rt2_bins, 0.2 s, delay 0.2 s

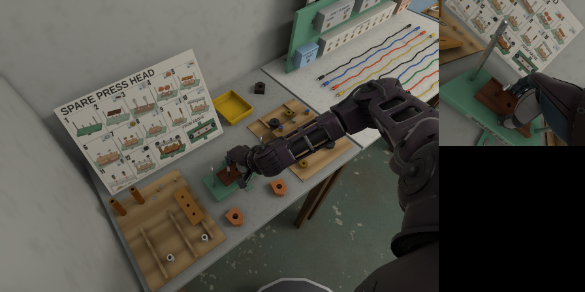R 402 -339 29, 8 -2 -100, 86 -51 8, 47, tips 12 6 105, 17 66 105, 3 66 105, -11 67 102, -23 62 92. Base. Camera 248 50 741, 27 -51 -81, -92 -39 -6

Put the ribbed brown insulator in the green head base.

0 128 128 128 128 128 128 90 127 121 128 128 134 128 128 132 128 128 132 128 128 131 128 128 128 128
